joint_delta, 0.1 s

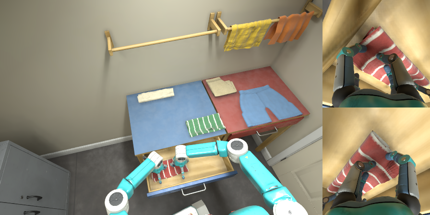R joints 69 24 -83 75 74 -72 -103, 465 -75 713, -1 1 -100, -98 18 2, 84, tips 0 -10 123, 36 0 123, 0 88 115, -36 0 124. L joints 73 20 -86 67 80 -70 -127, 488 70 714, -2 0 -100, 99 -17 -2, 74, tips 0 10 123, 36 0 123, 0 -78 121, -36 0 123. Torso joints 408. Base. Camera 197 110 1868, 53 -18 -83, -39 -92 -5

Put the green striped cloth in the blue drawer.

R510511505523502488512501t500500500i500500500m500500500r500500500 L510512506524500491512499t500500499i500500501m500500500r499500501 B500500500
